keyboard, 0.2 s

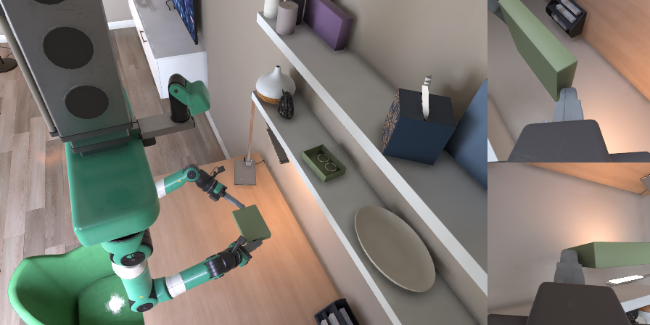R 101 1179 704, 62 45 64, -66 -13 74, 0. L 37 1176 870, 82 51 -26, -37 81 45, 0. Base. Camera 1624, 3 73 69, 100 -4 0

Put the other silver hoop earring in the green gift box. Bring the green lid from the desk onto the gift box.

R> d11 r46 w5 q1 z2 L> d9 r45 w4 q1 z3
